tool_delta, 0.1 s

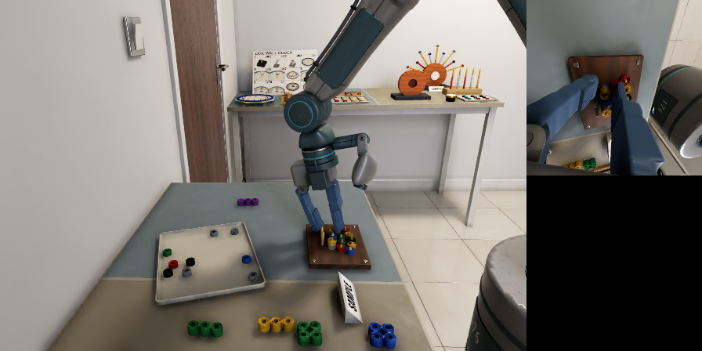R 139 395 684, 23 97 -9, 91 -25 -34, 27. Base. Camera 432, -1 38 93, 100 3 0

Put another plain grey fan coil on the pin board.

R500502498
